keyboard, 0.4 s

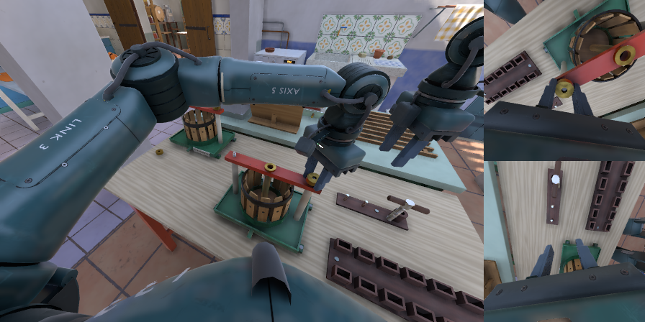R 344 238 281, 1 100 0, -12 0 -99, 44. L 172 294 252, 0 100 0, -34 0 94, 30. Base. Head 7 43. Camera 508, 0 68 73, 100 0 0

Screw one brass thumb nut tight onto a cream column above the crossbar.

L> e25 x30
